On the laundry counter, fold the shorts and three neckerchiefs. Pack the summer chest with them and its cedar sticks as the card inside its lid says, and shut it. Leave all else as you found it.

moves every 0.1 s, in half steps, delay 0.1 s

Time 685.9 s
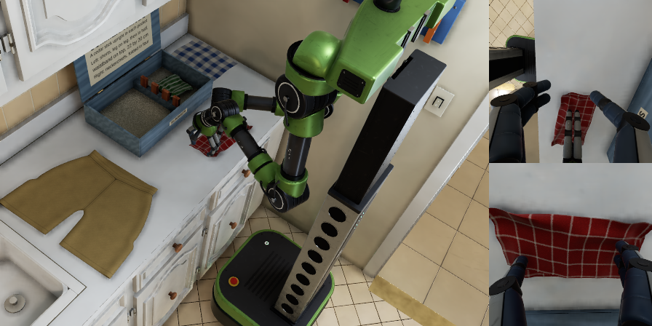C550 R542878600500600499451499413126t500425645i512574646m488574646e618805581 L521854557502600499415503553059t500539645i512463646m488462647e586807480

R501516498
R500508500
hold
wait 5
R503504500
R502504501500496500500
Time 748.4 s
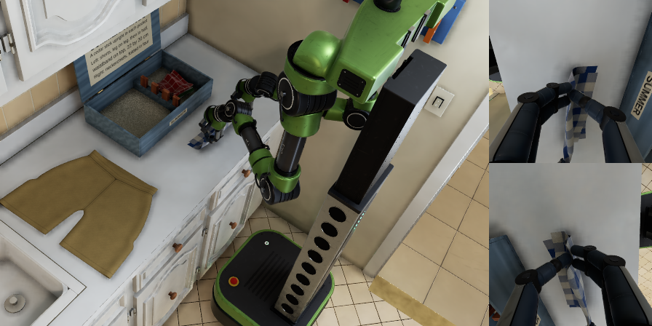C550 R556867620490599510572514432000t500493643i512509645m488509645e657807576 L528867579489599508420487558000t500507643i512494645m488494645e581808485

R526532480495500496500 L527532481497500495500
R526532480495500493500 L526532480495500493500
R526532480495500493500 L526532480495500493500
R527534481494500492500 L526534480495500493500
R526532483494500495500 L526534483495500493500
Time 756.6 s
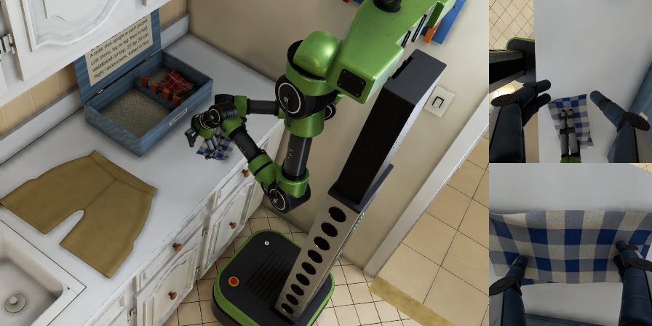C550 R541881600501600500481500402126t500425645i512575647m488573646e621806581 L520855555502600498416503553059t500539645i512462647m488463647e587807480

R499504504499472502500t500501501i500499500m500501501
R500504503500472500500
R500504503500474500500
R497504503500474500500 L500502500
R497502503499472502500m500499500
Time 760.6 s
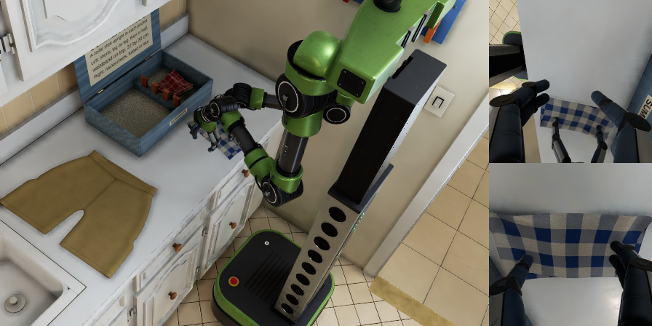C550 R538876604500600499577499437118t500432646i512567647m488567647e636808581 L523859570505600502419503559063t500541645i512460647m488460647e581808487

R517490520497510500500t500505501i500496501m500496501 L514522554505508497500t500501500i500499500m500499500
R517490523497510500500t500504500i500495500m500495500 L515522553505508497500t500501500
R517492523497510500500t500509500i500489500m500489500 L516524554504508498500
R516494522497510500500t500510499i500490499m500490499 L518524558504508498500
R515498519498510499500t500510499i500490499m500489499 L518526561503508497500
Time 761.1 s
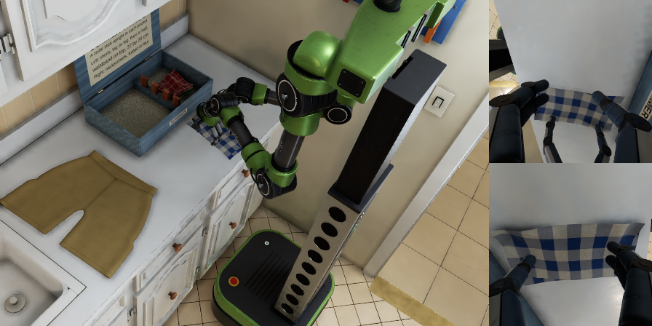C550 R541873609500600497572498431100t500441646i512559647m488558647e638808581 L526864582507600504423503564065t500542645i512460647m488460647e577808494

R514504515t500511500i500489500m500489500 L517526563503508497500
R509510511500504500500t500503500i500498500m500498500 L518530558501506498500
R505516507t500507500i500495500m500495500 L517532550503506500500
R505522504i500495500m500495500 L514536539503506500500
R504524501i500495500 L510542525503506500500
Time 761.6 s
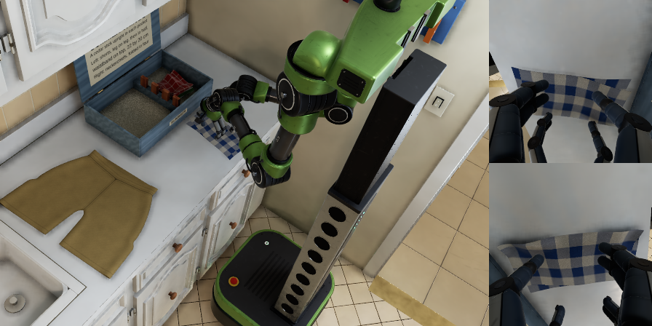C550 R543875612500600496569497428079t500452645i512549647m488548646e639808581 L529870595509599505427503568065t500542645i512460647m488460647e573808502

R503524500t500505500i500495500m500495500 L507548514501504498500
R501520498t500501500i500499500m500499500 L505548504
R500516500t500505500i500496500m500496500 L502540501
R500510500t500501500m500498500 L503524500
Rt500503500m500497500 L501512498
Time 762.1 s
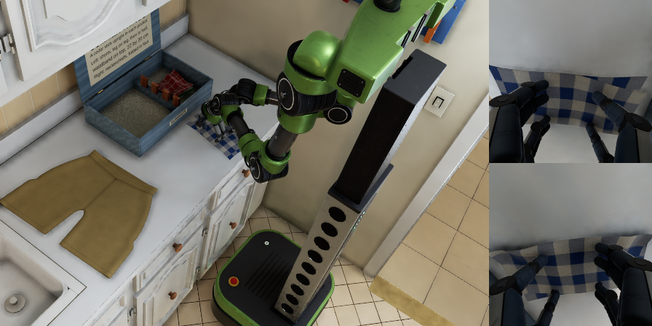C550 R543879612500600496569497428067t500458645i512543647m488542646e638808582 L530879598510599505428503570065t500542645i512460647m488460647e572807505

Rt500499500m500499500
hold
R501502498t500499500
hold
L501504498i500499500
R501504498 L501506498
R501506498 L503508500t500501500
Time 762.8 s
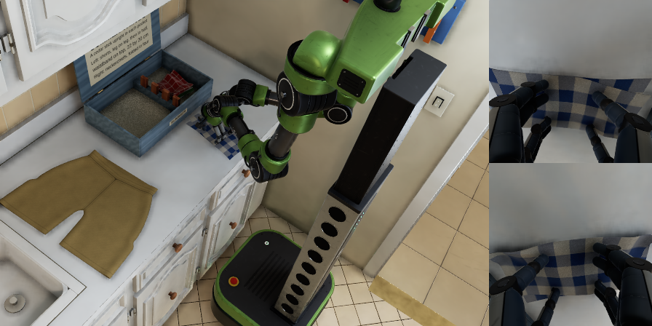C550 R543880612500600496569497428066t500458645i512541647m488541646e638808582 L530880598510599506428503570065t500542645i512459647m488460647e572807505

R501508498 L503510500
R500508500t500502500i500498500m500498500 Lt500497500i500502500m500502500
R500508500t500506500i500496500m500496500 L501508498t500494500i500505500m500505500
R501508498t500509499i500493499m500493499 Lt500491499i500507499m500507499
Rt500509499
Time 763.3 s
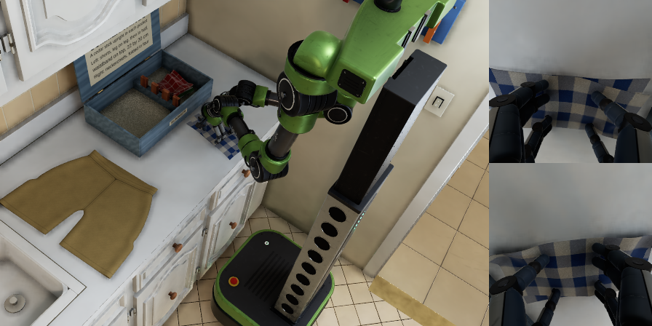C550 R543880612499600496569498428059t500461645i512538646m488538646e638808582 L530880598509599506428503570059t500538645i512461646m488463646e572807505

R503508497498500499500t500508499i500494499m500494499 Lt500492499i500508499m500506499
Ri500495500m500495500 L503508497t500495500i500505500m500504500
Lt500497501
Rt500502501 L503510497
Rm500499501 Li500502501
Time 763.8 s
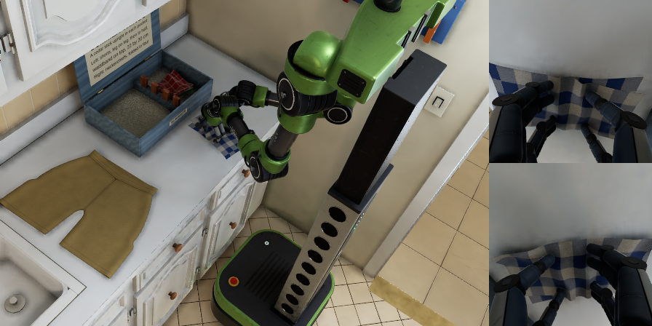C550 R543880612499600496569498428045t500468645i512531646m488531646e638808582 L530880598509599506428502570046t500531645i512467646m488469646e572807505

Rt500501501 L503510497
Rt500500501i500500501m500500501 Lt500500501
Rt500498500i500502500m500502500 Lt500502501i500500501m500498501
Rt500496501i500504501m500504500 Lt500504501i500498501m500496501
Ri500504500m500504500 L503510497i500497500
Rt500496501 Lt500505500m500497500
Rt500496501 L501508498t500506501i500496501
Rt500495501
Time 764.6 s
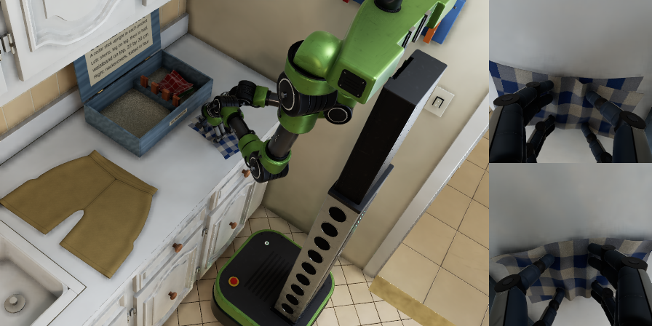C550 R543880612499600496569498428050t500466645i512535646m488534647e638808582 L530880598509599506428502570050t500533645i512466646m488465647e572807505

Lt500505501i500497501
Rt500498500i500498500m500499500 L501510498t500498500i500501500m500502500
R502506501 Lt500494499i500505500m500505500
Lt500491498i500507499m500507499
Rm500499500
Rt500501500m500499500 Lt500493499i500507499m500505499
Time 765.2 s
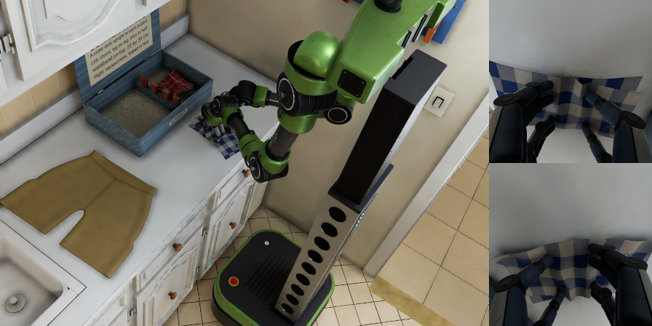C550 R543880612499600496569498428050t500466645i512534646m488534647e638808582 L530880598510599506428503570042t500529644i512469646m488470646e572807505

R501508498t500504500i500496500m500496500 Li500505500
Rt500508499i500494499m500494499 Lt500498501i500503501m500502500
Ri500494499m500494499 Lt500500501
R503506500t500508499i500494499m500495499 L501508498t500501501
R503506500t500504500i500496500 L501510498
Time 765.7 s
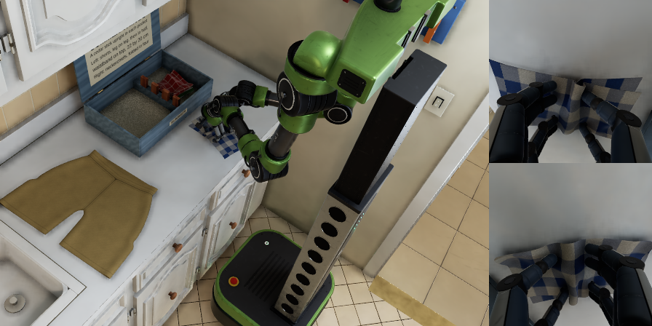C550 R543881612500600496569498428038t500473644i512528646m488528646e638808582 L530880598510599506428503570036t500525644i512472646m488473646e572807505

Rt500503500m500497500
R501508498 Lt500503501i500500501m500499501
Rt500500501 L501508498t500505501i500499501m500498501
Rm500500501
Rt500499501 Lt500503501i500501501m500501500
Rt500498501i500501501m500501501 L501510498m500501500
Rt500500501i500500501m500499500 Lt500501501i500500501
R501506498t500503500i500497500m500497499 Lt500497500i500503500m500504499
Rt500506499i500495499m500494499 Lt500493499i500505500m500506499
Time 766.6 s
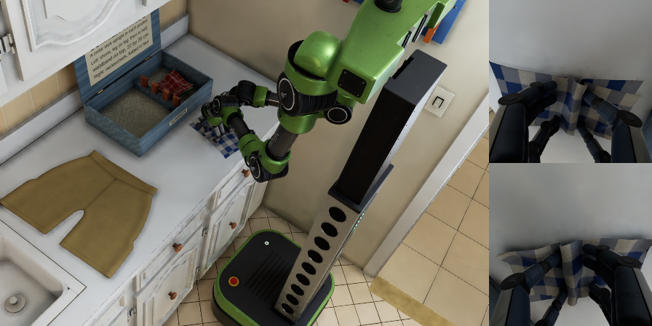C550 R543880612499600496569498428033t500475645i512526646m488525646e638808582 L530880598510599506428503570038t500527645i512472646m488472647e572807505

R501508498i500496499m500495499 L501508498i500506499m500506499
Rt500506499i500496499m500496499 Lt500494498i500506499m500505499
Ri500497500m500497500 L501508498t500495499i500506499m500504499
Rt500504500i500496500m500497500 Lm500504500
Rm500497500 L501508498
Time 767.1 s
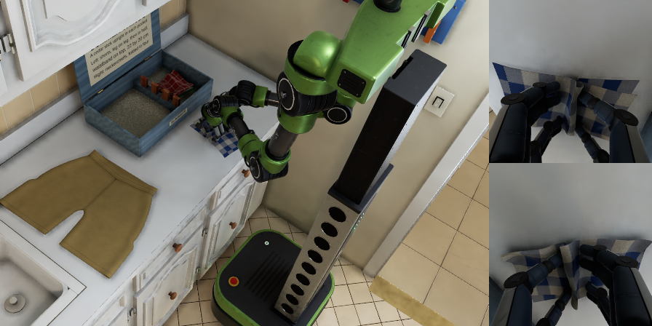C550 R543881612500600496569497428021t500482643i512521645m488519645e638808582 L530880598510599505428503570023t500519643i512478645m488480645e572807505

R503508500t500503500i500497500m500497500 Lt500498500i500503500m500503500
Rt500501500 Lt500498500i500503501
Rt500499501i500500501m500500501 L501510498t500498500i500503501
Li500503501m500501500
Rt500498501 Lt500500501i500501501
Rt500498501 Lt500501501m500499500
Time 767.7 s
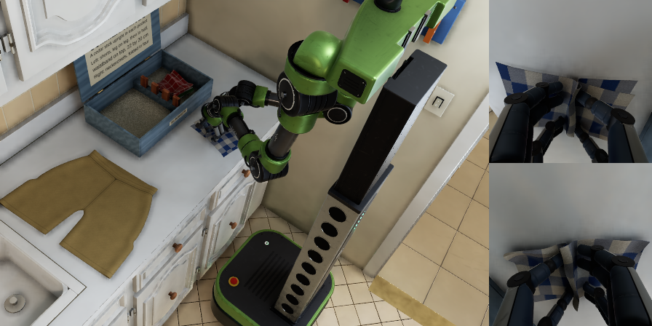C550 R543881612500600496569497428016t500484644i512518645m488516646e638808582 L530880598510599505428503570017t500516644i512481645m488483645e572807505

Rm500501500 L500508500t500498500i500502501m500502500
Rt500497501i500501501m500502500 Li500503501
Rt500498501m500501500 Lt500497499i500504500
R503506500t500501500i500499500m500498500 L501510498m500503500
Rt500504499i500497500m500495499 Lt500497500i500503500
R503508500 Lt500498500
Rt500504499i500497500m500496499 Lt500498500i500503501
Ri500497500 Lt500498500m500502500
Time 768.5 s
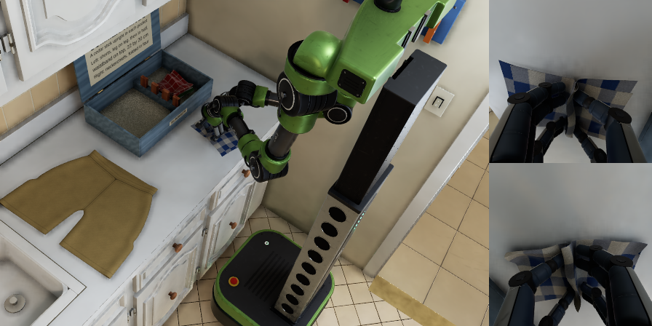C550 R543881612500600496569497428010t500487643i512516645m488513645e638808582 L530881598510599505428503570010t500512643i512485644m488487645e572807505

Rt500502500m500497500 Li500503501
Rt500502500i500498500 Lt500498500
Rt500502500i500498500 Lt500498499i500502500m500502499
R500508500t500502500i500498500m500498500 Lt500498499i500502500
Rt500502500 Lm500502500
Ri500497500m500497499
Rt500502499 L500510500m500501500
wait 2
R503506500t500502500 Lt500499500
Li500501501
hold
Ri500498500
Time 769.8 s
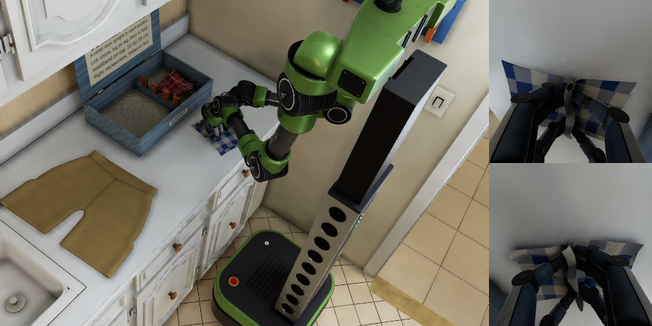C550 R543881612500600496569497428003t500490643i512512645m488509645e638808582 L530881598510599505428503570003t500509643i512489644m488490645e572807505

Rt500502499m500497500 Lt500499500
hold
Rt500503499
Li500501501m500501500
L501508498
R502506501i500497499
R502504501 L501504498t500498500
R500500500 L501502498i500501501
R501492498 L501496498
R501484498i500498500 L501486498i500502501m500502500
R501472498i500498500m500497499 L501474498t500498500i500502500
R501462498 L501462498i500503499
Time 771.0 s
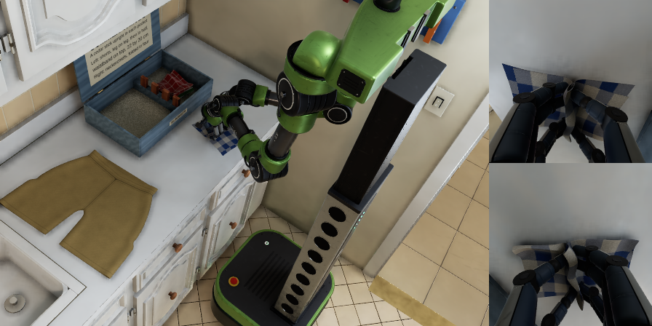C550 R543879612500600496569497428001t500491643i512511645m488509645e638808581 L530879598510599505428503570001t500508643i512490645m488491645e572807505

R501456498t500503499 L501456498t500497499m500502499
R501454498 L500452500i500503499m500503499
R501454498 L500452500
R501452498i500498499 L501452498503500500500
R501452498 L503452500
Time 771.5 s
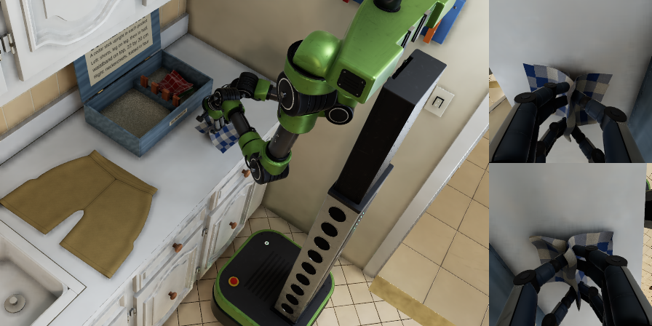C550 R543869612500600496569497428001t500492643i512511645m488508645e639808581 L530869598510599506428503570000t500508643i512490645m488491645e573807503

R501452498 L503452500
R501452498 L501452498
R500452500 L501452498
R500454500502500501500 L500454500
R500454500503500503500 L500454500502500501500
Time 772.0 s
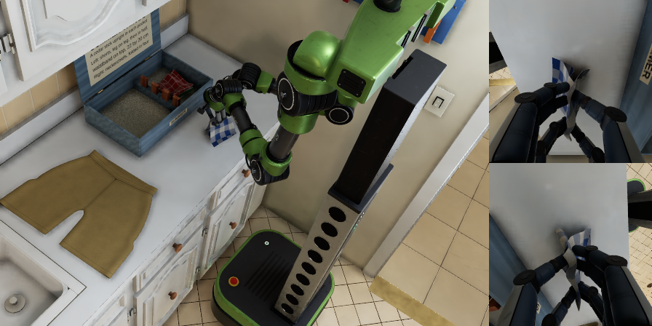C550 R543858612500600496569497428001t500492643i512510645m488508645e639808581 L531858598510599507428502570000t500508643i512490645m488491645e573807503

R500444503505502504500 L500444503503500505500
R498430506506502505500 L498430506506500508500
R495422509508502507500 L496422510506500508500
R494422513508502507500 L494422513506500508500
R491430516508502507500 L491430516506500508500
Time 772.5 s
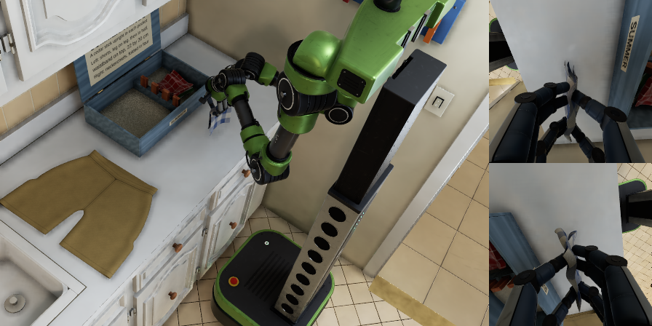C550 R542843613496600500569503427001t500492643i512510645m488508645e638808581 L530843599505599511428497570000t500508643i512490645m488491645e572807504

R489436519508502507500 L489436519506500508500
R485444524510502506500 L483442525506500508500
R481448531510502506500 L479448533509500508500
R472452542510502506500 L473452543509500508500
R466454550510500506500 L468454549509500508500
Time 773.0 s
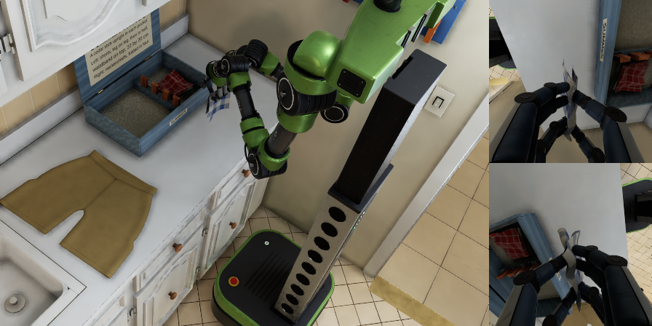C550 R539829619491599507567511427001t500492643i512510645m488508645e633808583 L526830605499599516429488569000t500508643i512491645m488491645e570806510

R460458558510500506500 L460458558508500509500
R454462561512502508500 L454462561509500511500
R452468561511502509500 L452470561509500511500
R450476560511502509500 L450476560511500509500
R451484558509500508500 L450484557509500508500
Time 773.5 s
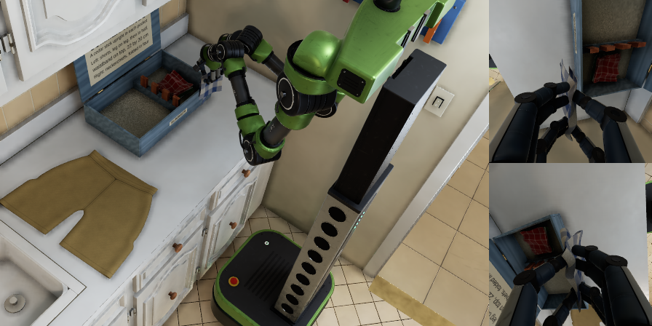C550 R529821632486598514566520427001t500492643i512510645m488508645e622806587 L516821618493597522430479568000t500508643i512491645m488491645e565802521

R450490554509500508500 L451490556509500508500
R450494554509498508500 L450494554506498508500
R447494555510498506500 L448494553506498508500
R445496553509496505500 L447494552508498507500
R444496552508496507500 L445496550509498508500
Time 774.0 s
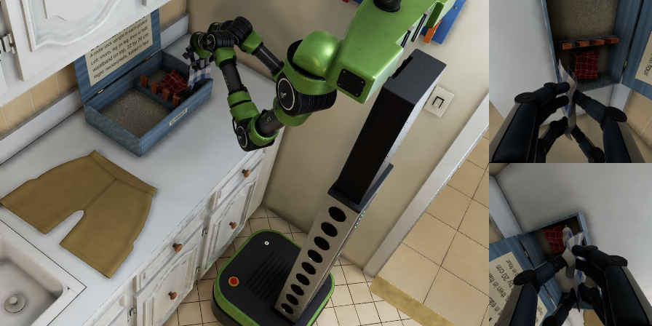C550 R517819645481596521565528429001t500492643i512510645m488508645e613802592 L504819631487595527431472566000t500508643i512491645m488491645e559797531

R442498551508498507500 L444498549508498507500
R441498549508498507500 L441500546508498507500
R439500548 L439500545
R439502545503498503500 L439502545503498503500
R438502544 L439502545
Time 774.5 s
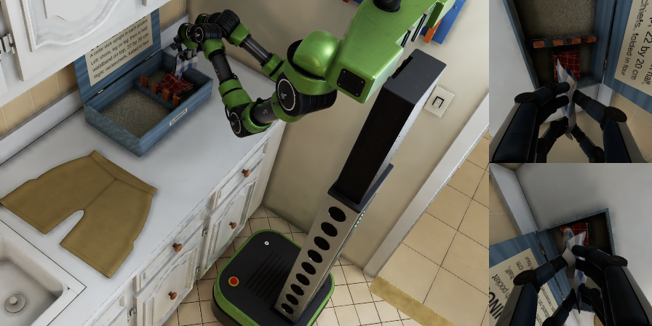C550 R503818657477594524565533432001t500492643i512510645m488508645e602797598 L491818642483594531431466564000t500508643i512491645m488491645e552790540

R438502544 L439502542502496501500
R438502544502498501500 L439502542
R439504542 L440504541
R446504538 L447504536502498501500
R458504530499498502500 L459504528
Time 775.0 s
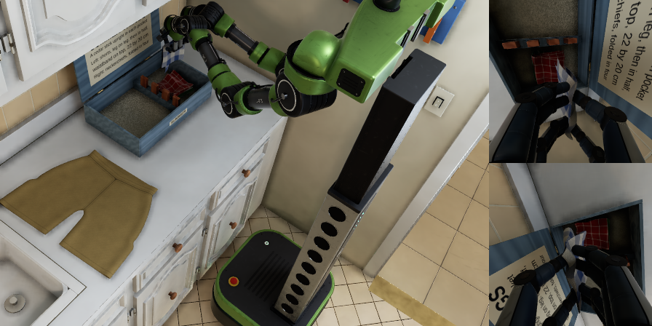C550 R489819667477594525566534433001t500492643i512510645m488508645e590788605 L477819652482593531430466563000t500508643i512491645m488491645e543779550

R474502517 L476502516
hold
R500500500502500501500
hold
L501500498
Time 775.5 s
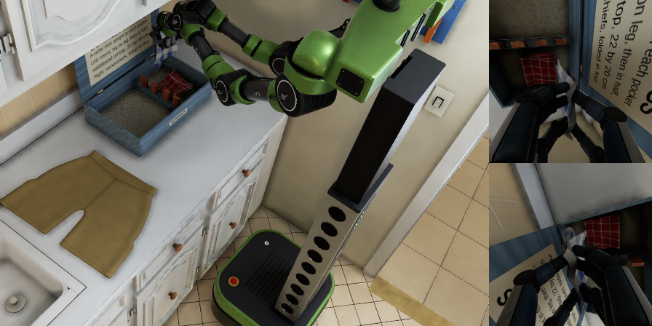C550 R485819670476594524566534433001t500492643i512510645m488508645e587785607 L473820655482593531430465562000t500508643i512491645m488491645e540775553

R501500498
hold
hold
hold
hold
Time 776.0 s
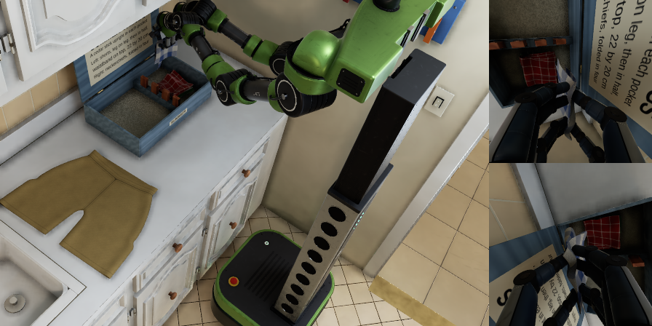C550 R485819670476594524566534433001t500492643i512510645m488508645e587785607 L473820655482593531430465562000t500508643i512491645m488491645e540775553

hold
hold
hold
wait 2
R501504498 L501504498
R501516498e499514502 L501516498e499512502
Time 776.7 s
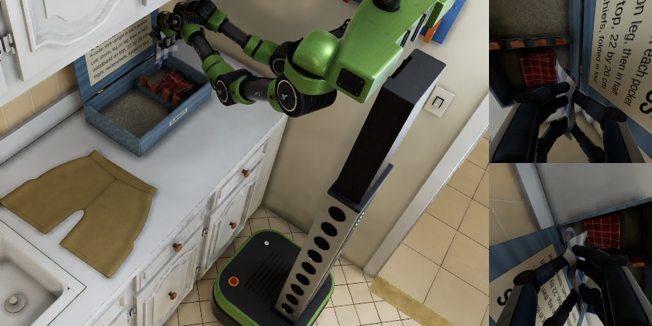C550 R485819670476594524566534433001t500492643i512510645m488508645e587785607 L473820655482593531430465562000t500508643i512491645m488491645e540775553

R501534498e499532502 L501532498e499530502
R501552498e499546502 L503552497e499546502
R501560498e499550502 L501560498e499548502
R501560498e500550500 L501560498e499548502
R501552498e499550502 L501552498e499548502
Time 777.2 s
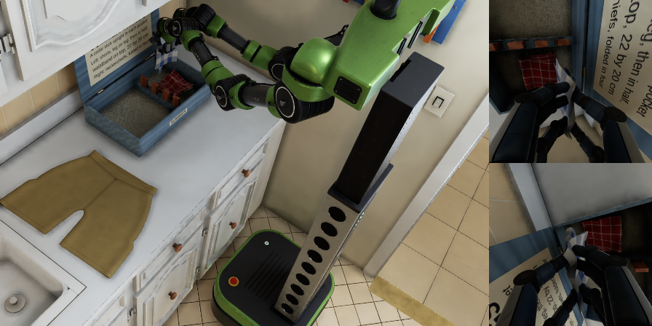C550 R485829670476594524566534433001t500492643i512510645m488508645e587794607 L473829655482593531430465562000t500508643i512491645m488491645e540784553

R501550498e499550502 L503550497e499550502
R501550498e499550502 L503550497e499550502
R501548498e499550502 L503550497e499548502
R501538498e497548500 L501538498e499548502
hold
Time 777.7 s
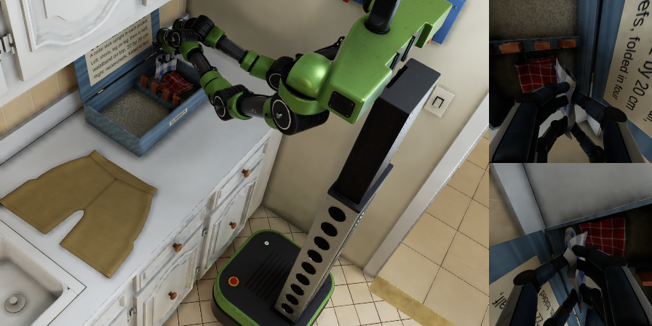C550 R485840670476594524566534433001t500492643i512510645m488508645e587805607 L473840655482593531430465562000t500508643i512491645m488491645e540795553

hold
hold
hold
hold
hold
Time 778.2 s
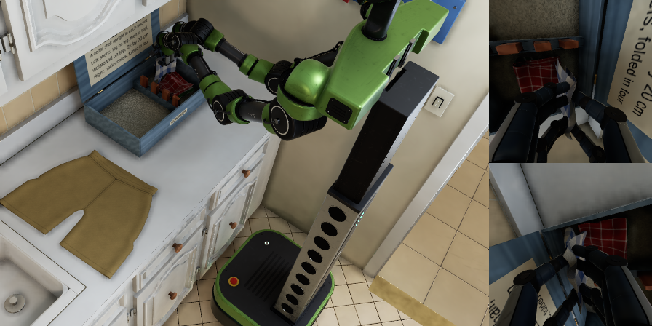C550 R485841670476594524566534433001t500492643i512510645m488508645e587807607 L473841655482593531430465562000t500508643i512491645m488491645e540797553

hold
R495502503498500499500 L493502505500498497500
R488502508 L486502509
R478504516497500497500 L477502517498498496500
R474506517495500496500 L476506519495500496500
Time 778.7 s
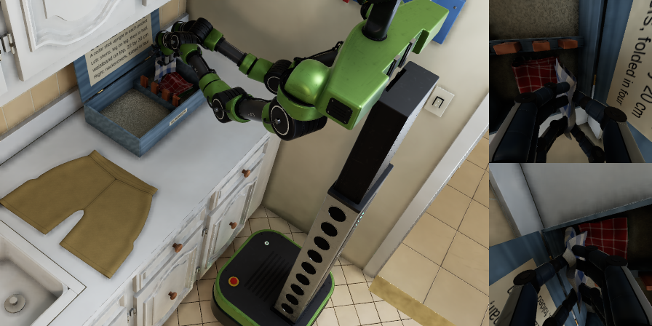C550 R483842671477594524567533433001t500492643i512510645m488508645e585804609 L471842656483594531429466562000t500508643i512491645m488491645e538793555

R477508517495500496500 L477508517494500495500
R485510511495500496500 L485510511494500495500
R497516503 L497514503
R507520495 L508520494
R516526490 L516526488
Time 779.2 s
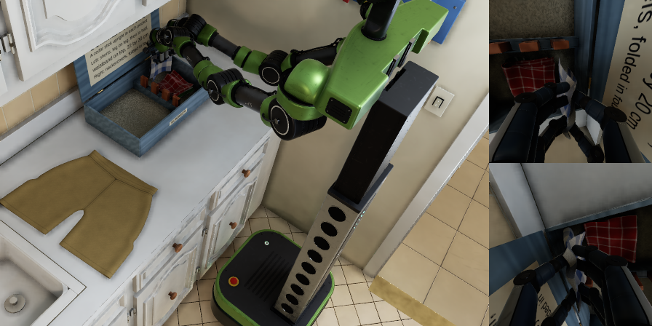C550 R479844674480596521567529432001t500492643i512510645m488508645e580799611 L467844659486595527428471563000t500508643i512491645m488491645e534782561

R519528487 L520530486
R523528486 L523528486
R522522484 L524524484
R526520483 L524518481
R527516481 L526516480
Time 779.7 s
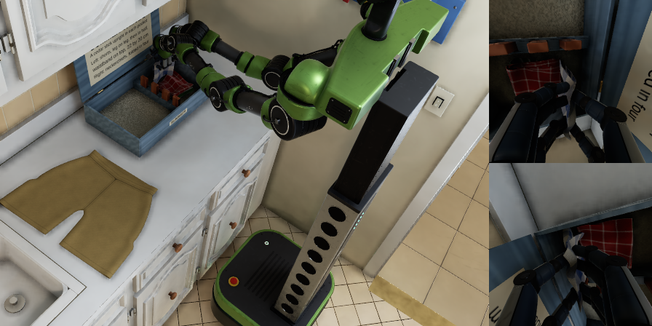C550 R483850671479596521567529432001t500492643i512510645m488508645e585805609 L472850657486595527428471563000t500508643i512491645m488491645e538790557

R528516480 L527514481
R526514480 L527516481
R524518481 L527516481
R523520483 L524520481
R522522484 L522520484
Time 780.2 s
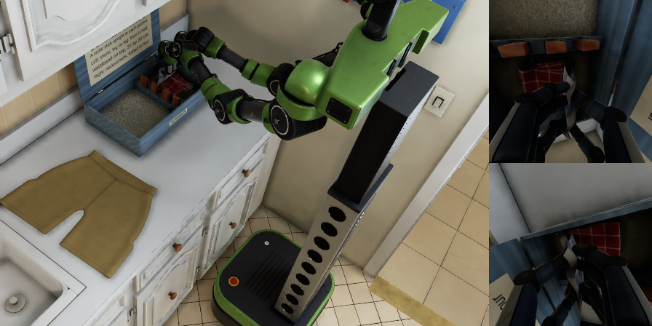C550 R489853667479596521567529432001t500492643i512510645m488508645e591810606 L477853653486595528428471563000t500508643i512491645m488491645e542799552

R522524484 L522524484
R520526486 L522526484
R520526486 L520526486
R520524486497500497500 L520526486497500497500
R520524486492502493500 L519526487495502493500
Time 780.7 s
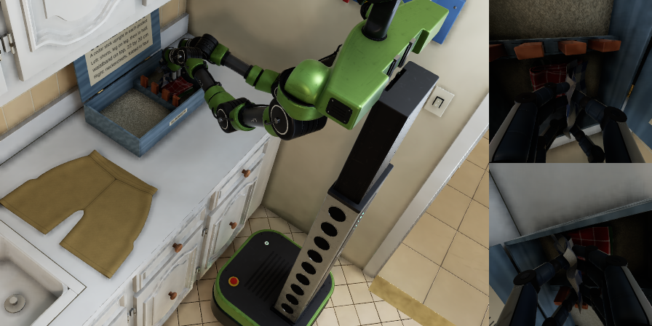C550 R493858665479596521567529432001t500492643i512510645m488508645e595814603 L481858650486595527428471563000t500508643i512491645m488491645e545803549

R519526487489506491500 L519524487491504489500
R519526487486506488500 L516526488488504487500
R518526489485508487500 L516524488486506485500
R518524489485508487500 L516524488486506485500
R515520489488506489500 L515522489489504488500
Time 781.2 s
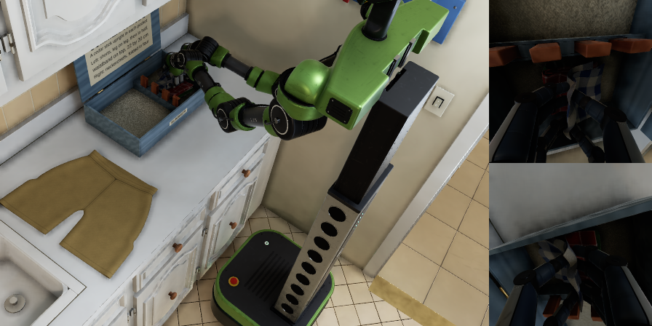C550 R497864662488598513566518427001t500492643i512510645m488508645e594813604 L485864647495598520428483567000t500508643i512491645m488491645e544801550

R511516491492504491500 L512516492492502491500
R508510494495502493500
L504504495497502497500
L503500497
hold
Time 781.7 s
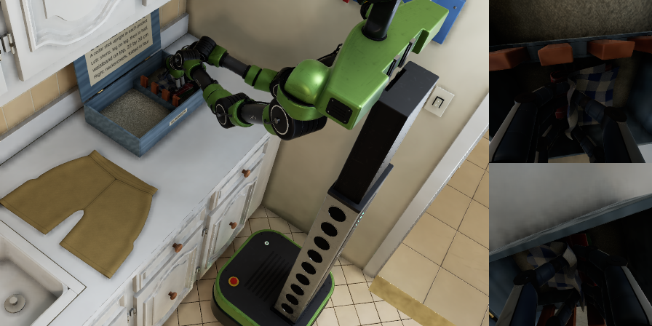C550 R499866660493599508565510425001t500492643i512510645m488508645e592812605 L487866646501599515428490569000t500508643i512491645m488491645e543799552

hold
R503502497 L503502497
R505502497t500500501i500499500m500500499 L504502495t500499500i500501500m500501500
R507502495t500494502i500504501m500505501 L508502494t500506502i500495501m500495501
R509502492t500491502i500506501m500508501 L509502492t500509502i500494501m500493501
R512502489t500488501i500509501m500511501 L514502491t500513502i500490501m500489501
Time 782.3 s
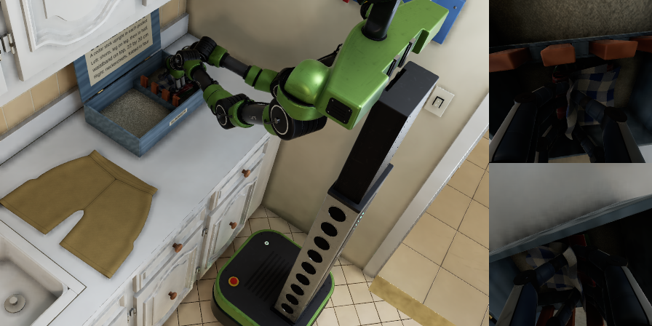C550 R500867660493599508565510425007t500487645i512513646m488512646e593812604 L488867645501599515428490569007t500512645i512488646m488488646e543800551

R516502488t500494501i500505501m500506501 L516502488t500506501i500496501m500495501
R518500486t500494501i500506501m500506501 L518500486t500506500i500494500m500494500
R518498486t500496500i500505500m500504500 L519500485t500504500i500496500m500496500
R518496486i500504500 L518496486t500504500i500496500m500496500
R516490488t500497500i500503500m500503500 L516490488t500503500i500496500m500496500
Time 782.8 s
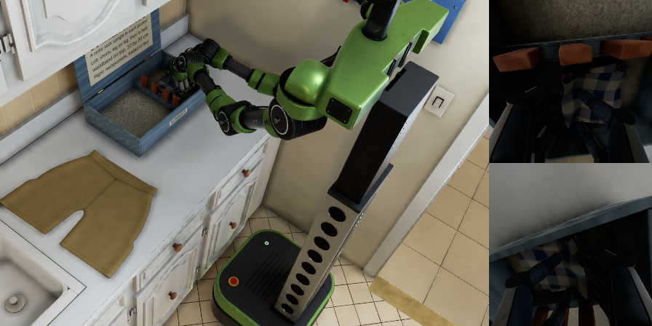C550 R504866657493599508565510425026t500478645i512521646m488521646e597815602 L492866643501599515428490569025t500522646i512479646m488480646e546805547

R514478491 L512478492t500502500
R509468492 L508468494
R504464495 L505464497
R503464497t500499500i500501500m500501500 L503464497t500501500i500499500m500499500
R501456498 L503456497
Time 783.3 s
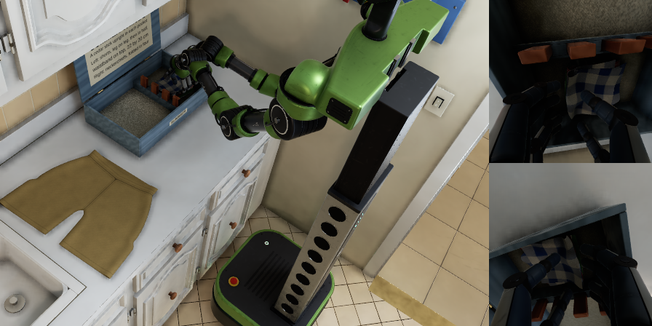C550 R505860656493599508565510425029t500476646i512523646m488523647e598816602 L493860642501599515428490569030t500524646i512477646m488477646e548807546

R501446498t500499500i500502500m500502500 L501448498t500501500m500499500
R500440500t500499500i500501500 L501440498t500501500
R501438498t500499500i500501500 L501438498t500501500i500499500m500499500
R501438498 L501436498
R501438498 L501438498
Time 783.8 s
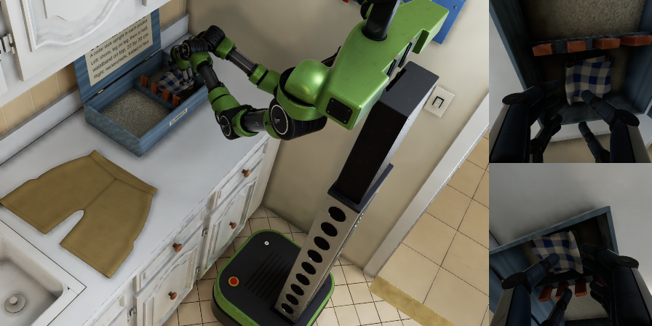C550 R505847656493599508565510425032t500475646i512524647m488524647e596815602 L493847642501599515428490569033t500525646i512476646m488476647e547806546

R501448498 L501448498
R501460498 L501460498
R501476498 L501476498
hold
hold
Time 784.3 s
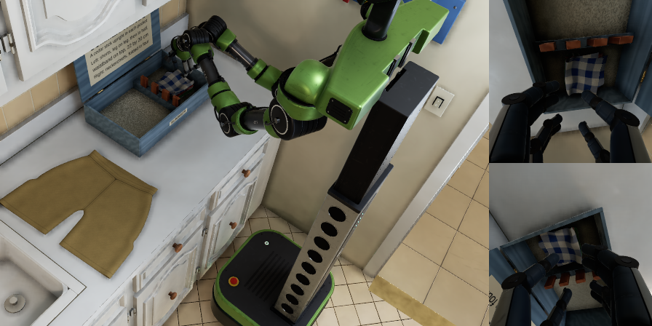C550 R505839656493599508565510425032t500474646i512524647m488524647e594813603 L493839642501599515428490569033t500526646i512475646m488475647e547805547

hold
hold
B500504500
B500511500
B500519500
B500527500
